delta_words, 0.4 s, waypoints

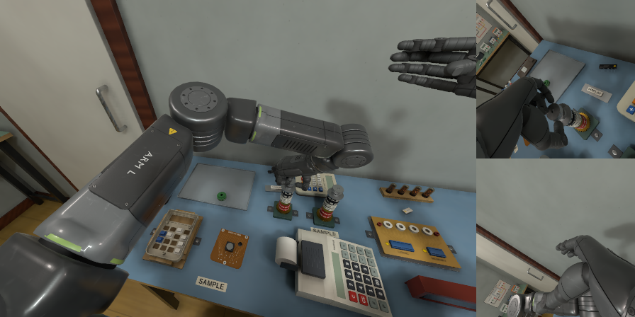R 262 64 283, -99 3 17, 17 1 99, 96, tips 15 -12 123, 21 106 124, 4 106 125, -13 107 122, -28 104 102. L 145 420 363, 1 100 0, 82 0 -57, 21, tips 16 -21 107, 17 -72 108, 6 -43 74, -10 -41 66, -22 -39 60. Camera 568, -2 65 76, 100 2 0

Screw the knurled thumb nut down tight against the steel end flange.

R left 1 up 1 tipaway 0 L right 0 ccw 25t500500500i499500500m500500499r500500499l500500499
